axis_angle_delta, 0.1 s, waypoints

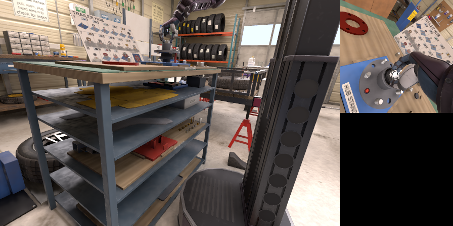R 437 -166 999, 1 0 -100, 96 26 0, 25, tips 7 20 104, 21 57 105, 6 59 105, -9 36 47, -18 35 43. Base. Camera 131 707 891, 28 -91 -30, -95 -31 5

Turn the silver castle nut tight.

position: 0.0 0.1 0.0; rotation: 0.10 0.89 0.45 0.1; gripper: 4.4; thumb: 0.5 -1.0 0.0; index: -0.1 0.9 0.0; middle: 0.0 1.0 -0.1; ring: 0.0 -0.2 0.5; little: 0.0 -0.1 0.3
base: 0.0 -0.1 0.0
